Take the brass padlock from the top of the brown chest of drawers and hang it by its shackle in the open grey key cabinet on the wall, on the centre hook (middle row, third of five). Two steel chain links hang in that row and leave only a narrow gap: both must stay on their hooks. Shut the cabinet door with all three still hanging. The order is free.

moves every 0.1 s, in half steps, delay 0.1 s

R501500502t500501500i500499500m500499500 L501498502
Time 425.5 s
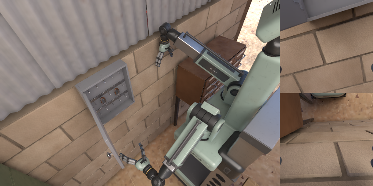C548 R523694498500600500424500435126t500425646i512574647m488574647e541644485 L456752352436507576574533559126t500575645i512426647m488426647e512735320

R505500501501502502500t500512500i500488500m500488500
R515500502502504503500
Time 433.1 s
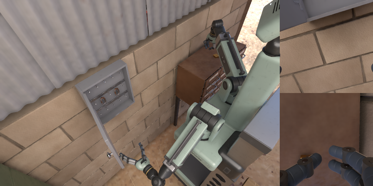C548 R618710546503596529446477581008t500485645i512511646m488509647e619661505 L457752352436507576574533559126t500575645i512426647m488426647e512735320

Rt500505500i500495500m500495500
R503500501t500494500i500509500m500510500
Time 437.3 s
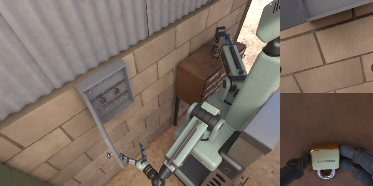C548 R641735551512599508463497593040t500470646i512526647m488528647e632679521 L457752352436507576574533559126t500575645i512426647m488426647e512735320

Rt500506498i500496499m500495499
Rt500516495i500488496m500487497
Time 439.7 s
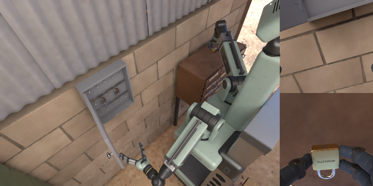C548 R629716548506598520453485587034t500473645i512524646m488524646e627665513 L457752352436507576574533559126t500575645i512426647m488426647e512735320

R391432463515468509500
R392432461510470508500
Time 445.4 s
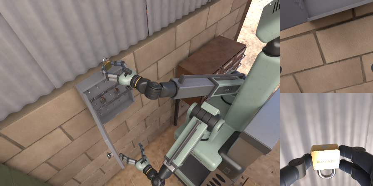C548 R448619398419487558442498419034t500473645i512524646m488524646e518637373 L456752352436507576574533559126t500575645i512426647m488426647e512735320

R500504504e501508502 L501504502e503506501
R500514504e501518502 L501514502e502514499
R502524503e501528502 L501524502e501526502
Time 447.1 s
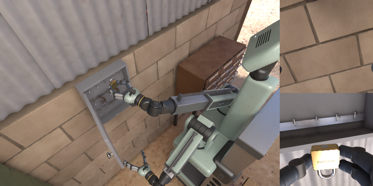C548 R448653399419487558442498419034t500473645i512524646m488524646e518671373 L457785352436507576574533559126t500575645i512426647m488426647e511768320

R500554504e500556500 L501554502e500556500
R499552503e500556500 L501552502e500554500
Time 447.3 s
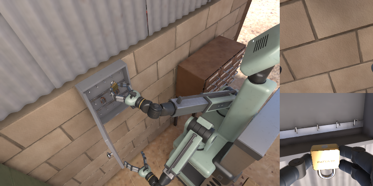C548 R448658399419487558442498418034t500473645i512524646m488524646e518676373 L457790352436507576574533559126t500575645i512426647m488426647e511773320

R499554503e500556500 L501554502e500556500
R502552503e501556502 L499552503e500554500
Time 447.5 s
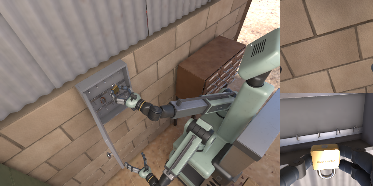C548 R448663399419487558442498419034t500473645i512524646m488524646e518681373 L457795352436507576574533559126t500575645i512426647m488426647e511778320

R502552503e501556502 L499554503e500556500
R502552503e501556502 L501552502e500554500
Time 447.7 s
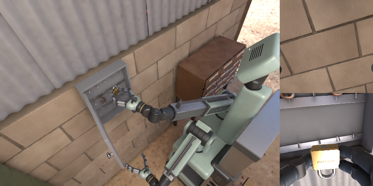C548 R448668399419487558442498419034t500473645i512524646m488524646e518686373 L457800352436507576574533559126t500575645i512426647m488426647e511783320

R502554503e500556500 L501552502e500554500
R502550503e501554502 L501550502e500552500
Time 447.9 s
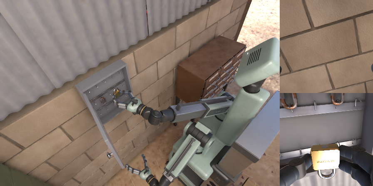C548 R448672399419487558442498418034t500473645i512524646m488524646e518690373 L456805352436507576574533559126t500575645i512426647m488426647e511788320

R501550502e500552500 L501550502e500552500
R499548503e500552500 L501550502e500552500
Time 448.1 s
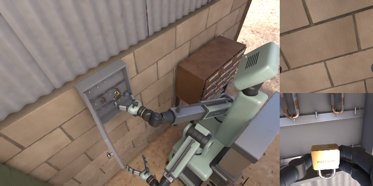C548 R448677399419487558442498418034t500473645i512524646m488524646e518695373 L457810352436507576574533559126t500575645i512426647m488426647e511793320

R499546503e500550500 L501546502e501548502
R502538503e500542500 L501538502e501542502
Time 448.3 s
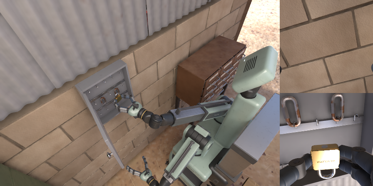C548 R448682399419487558442498418034t500473645i512524646m488524646e518700373 L457815352436507576574533559126t500575645i512426647m488426647e511797320

R502528503e501532502 L501528502e501532502
R502516503 L501516502
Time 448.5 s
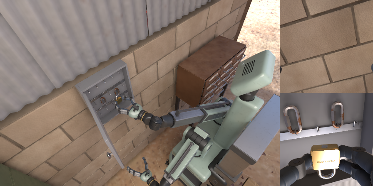C548 R448686399419487558442498419034t500473645i512524646m488524646e518704373 L457819352436507576574533559126t500575645i512426647m488426647e512801320

hold
hold
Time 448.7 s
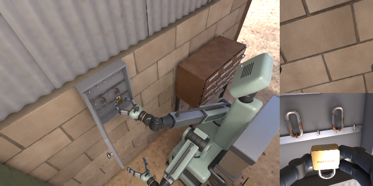C548 R448688399419487558442498418034t500473645i512524646m488524646e518706373 L457821352436507576574533559126t500575645i512426647m488426647e512804320

R494506509501502502500
R484514517501504502500
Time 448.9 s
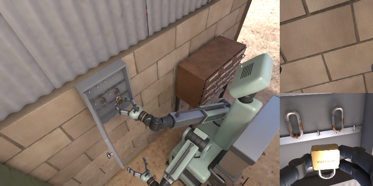C548 R448688399419487558442498418034t500473645i512524646m488524646e518706373 L457821352436507576574533559126t500575645i512426647m488426647e512804320

R468524531503510501500
R456530543503514501500
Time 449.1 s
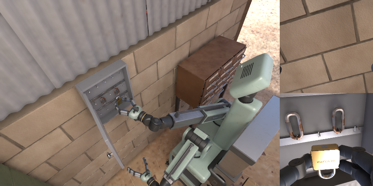C548 R447689400420486558441498419034t500473645i512524646m488524646e517707374 L457821352436507576574533559126t500575645i512426647m488426647e512804320

R450534549503516501500
R450534549501516502500
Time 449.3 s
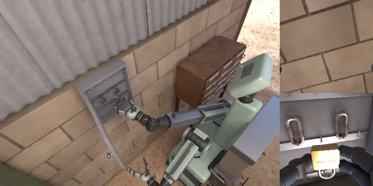C548 R443691403422486561438499421034t500473645i512524646m488524646e512710375 L457821352436507576574533559126t500575645i512426647m488426647e512804320

R459526541501512502500
R469518533501508502500
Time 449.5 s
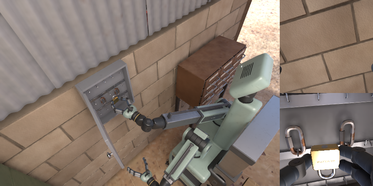C548 R439695407426485565434499425034t500473645i512524646m488524646e506712376 L457821352436507576574533559126t500575645i512426647m488426647e512804320

R477508528
R481502526
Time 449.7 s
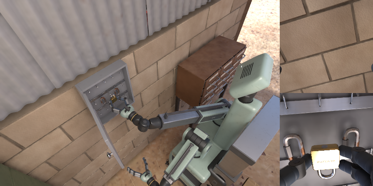C548 R436697410428484567432499427034t500473645i512524646m488524646e502714378 L457821352436507576574533559126t500575645i512426647m488426647e512804320

R481500526
R482502525
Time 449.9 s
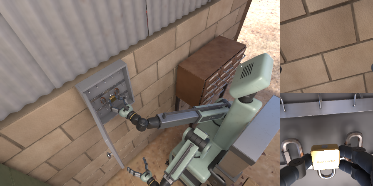C548 R434697412428484568432499427034t500473645i512524646m488524646e500715379 L457821352436507576574533559126t500575645i512426647m488426647e512804320

R486506520
R489508516
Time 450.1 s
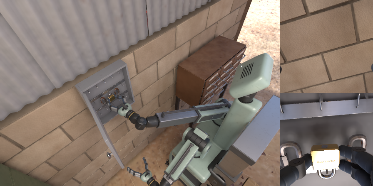C548 R432697414428484568432499427034t500473645i512524646m488524646e498715381 L457821352436507576574533559126t500575645i512426647m488426647e512804320

R493510511
R496510509
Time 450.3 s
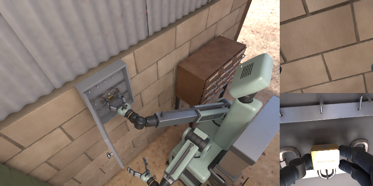C548 R431698416428484568432499427034t500473645i512524646m488524646e497716382 L457821352436507576574533559126t500575645i512426647m488426647e512804320

R499508505
hold
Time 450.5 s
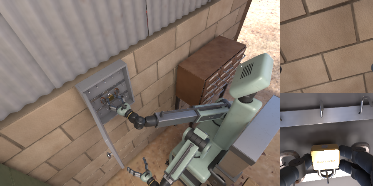C548 R430699416428484568432499427034t500473645i512524646m488524646e497717383 L457821352436507576574533559126t500575645i512426647m488426647e512804320

hold
Rt500513497i500489497m500490497
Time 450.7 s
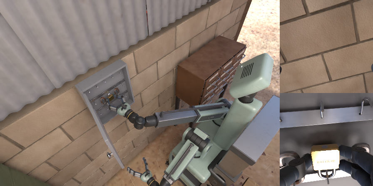C548 R430699416428484568432499427034t500473645i512524646m488524646e497717383 L457821352436507576574533559126t500575645i512426647m488426647e512804320

Rt500501500i500499500m500499500
Rt500498500i500502500m500502500
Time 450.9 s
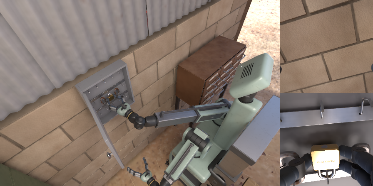C548 R430699416428484568432499427035t500472645i512524646m488525646e497717383 L457821352436507576574533559126t500575645i512426647m488426647e512804320

Rt500496500i500504500m500504500
hold
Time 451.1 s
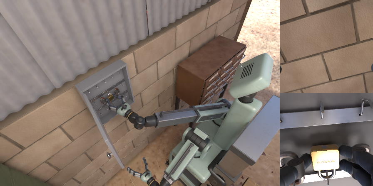C548 R430700416428484568432499427039t500471646i512526647m488526646e497717383 L457821352436507576574533559126t500575645i512426647m488426647e512804320

hold
Ri500503500m500502500
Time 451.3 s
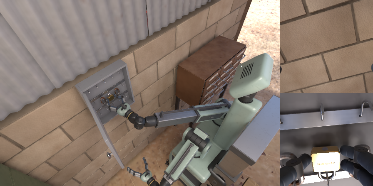C548 R430700416428484568432499427043t500469645i512528647m488528646e497717383 L457821352436507576574533559126t500575645i512426647m488426647e512804320

Rm500502500
hold
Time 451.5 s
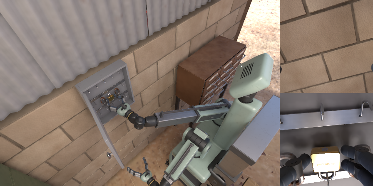C548 R430700416428484568432499427044t500468645i512529647m488529646e497717383 L457821352436507576574533559126t500575645i512426647m488426647e512804320

hold
R504498500i500501500
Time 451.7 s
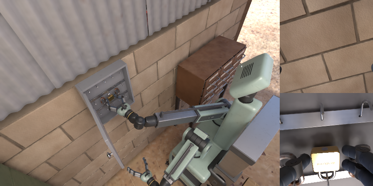C548 R430700416428484568432499427045t500468645i512530647m488530646e497717383 L457821352436507576574533559126t500575645i512426647m488426647e512804320

R512500493
R521502485500498500500
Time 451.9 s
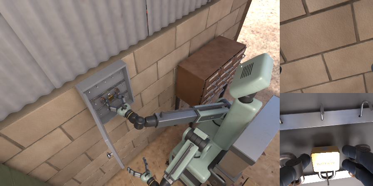C548 R430700416428484568432499427045t500468645i512531647m488530646e497717383 L457821352436507576574533559126t500575645i512426647m488426647e512804320

R530504477500496500500
R540506469500490500500
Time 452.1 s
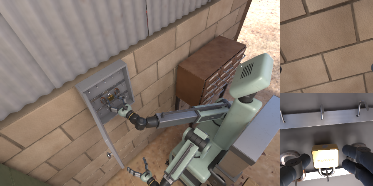C548 R432700414428484567432499427045t500468645i512531647m488530646e498718382 L457821352436507576574533559126t500575645i512426647m488426647e512804320

R549508461500482500500
R549508461500480500500
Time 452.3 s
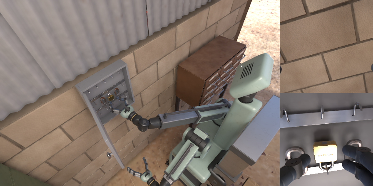C548 R436701411425484565435499424046t500468645i512531647m488530646e502718380 L457821352436507576574533559126t500575645i512426647m488426647e512804320

R541504471500484500500
R525502480500490500500
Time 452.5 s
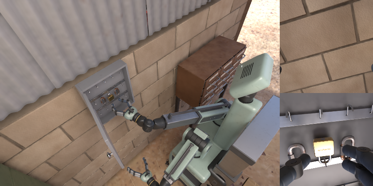C548 R440702407421484560440499420046t500468645i512531647m488530646e509719380 L457821352436507576574533559126t500575645i512426647m488426647e512804320

hold
hold
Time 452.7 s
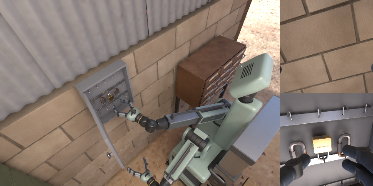C548 R442702405420484558442499419046t500468645i512531647m488530646e513720379 L457821352436507576574533559126t500575645i512426647m488426647e512804320

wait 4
R501498502
hold
hold
R509498504t500488500i500512500m500512500 L495490499502502499500
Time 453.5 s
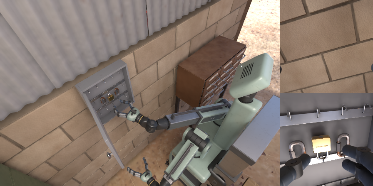C548 R442702405420484557442499419046t500468645i512531647m488530646e513720379 L457821352436507576574533559126t500575645i512426647m488426647e512804320

R522496505499500498500t500476500i500524500m500524500 L488480496507504496500
R545492512499502498500t500466500i500532500m500534500 L476462487515510493500
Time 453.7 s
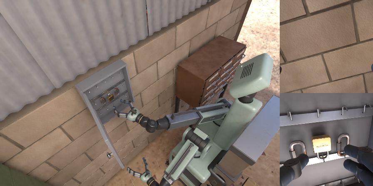C548 R443702405420484557442499419058t500462646i512537647m488536647e514720379 L456820351436507577574532559126t500575645i512426647m488426647e511804320

R566490520499504498500t500468500i500532500m500532500 L464444480520514490500
R586488537499508498500i500521499 L452426471527518486500
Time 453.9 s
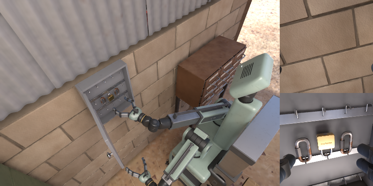C548 R447702406420485558442499419102t500440647i512558648m488558647e517719380 L454817350439504579577528558126t500575645i512426647m488426647e509803318

R596484554498508497500i500510499m500510499 L442410467530520484500
R599482571498508497500t500497499i500503499 L439402465533522482500
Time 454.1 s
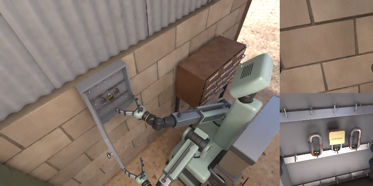C548 R455701409421485560440500420126t500426646i512572647m488572647e523719381 L449810348443501582581519555126t500575645i512426647m488426647e503800314

R597484582498508497500 L438398463535524481500
R590484590499510498500 L437398461535524481500
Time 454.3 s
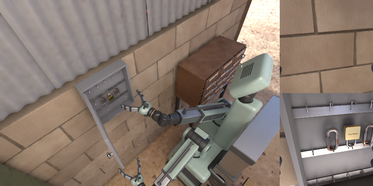C548 R464699415422487561438500421126t500425646i512574647m488574646e531718385 L444801344449495586586509551126t500575645i512426647m488426647e495797309

R585484593497510499500 L435400462536524483500
R580484596497510499500 L434400461536522483500
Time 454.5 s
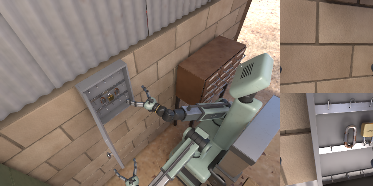C548 R472698423424487563436500423126t500425645i512574646m488574646e538717391 L438792341456489589590498544126t500575645i512426647m488426647e486793303

R576484601498510497500 L432400462535522481500
R567486607498510497500 L432398462535524481500
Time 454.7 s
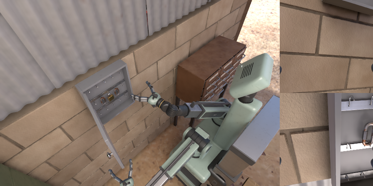C548 R479697432425488566434500425126t500425645i512574646m488574646e544716397 L433783337461481590592489537126t500575645i512426647m488426647e477790299

R561486608499510498500 L435398462535524481500
R551486600499510498500 L441396465533524482500
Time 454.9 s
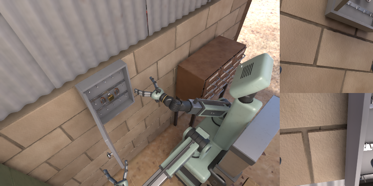C548 R485696441427489568432500427126t500425645i512574646m488574646e549715404 L427774334467474591594480529126t500575645i512426647m488426647e469786295

R541488587499508498500 L446394470533524482500
R528492565499506498500 L458390474533526482500
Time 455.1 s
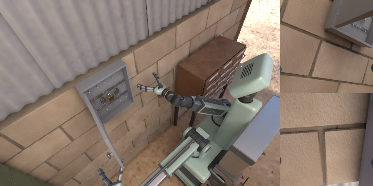C548 R489695450429490570430500429126t500425645i512574646m488574646e553714410 L421765330472467590594472519126t500575645i512426647m488426647e460783291

R517494543 L468388478533526482500
R510496524500504500500 L482384483533528482500
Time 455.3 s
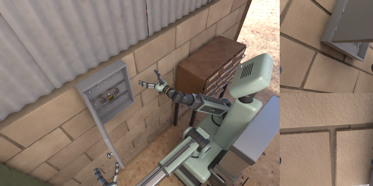C548 R491694455430491571429501430126t500425645i512574646m488574646e555714415 L418755328477459588593465508126t500575645i512426647m488426647e453778289

L493382488532530483500
L505380490531530486500
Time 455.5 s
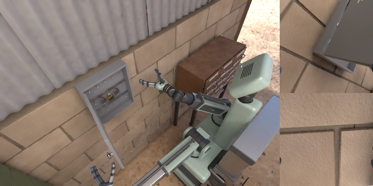C548 R492694457431490571428501430126t500425645i512574646m488574646e555713416 L416745326482452586591459496126t500575645i512426647m488426647e449774288

L514382492529532487500
L522384494529534489500
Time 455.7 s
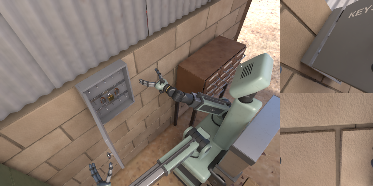C548 R492694457431490572428501431126t500425645i512574646m488574646e555713416 L417734325488444582589456484126t500575645i512426647m488426647e446768289

L527388495529536489500
L534392494528538492500
